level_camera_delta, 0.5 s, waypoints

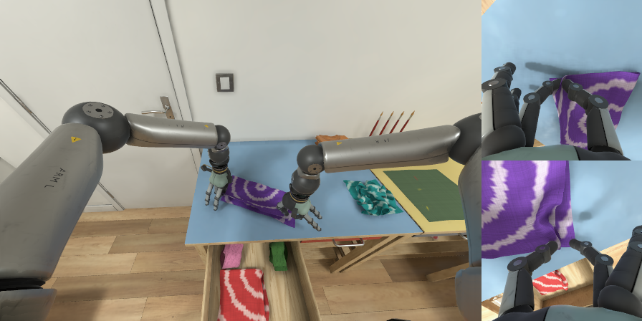R 195 588 311, 5 100 8, 93 -2 -37, 18, tips 0 -15 142, 23 103 129, 0 20 147, -23 102 130. L -83 603 426, -2 100 -4, 53 4 85, 0, tips 0 9 145, 23 -78 145, 0 -5 148, -23 -78 145. Base. Camera 1412, 0 69 73, 100 0 0

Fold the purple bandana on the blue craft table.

R491512503499501498483t500517493i500500500m500500500r500500500 L490501503501499502500t500469480i500500500m500546461r500499500 B500500500
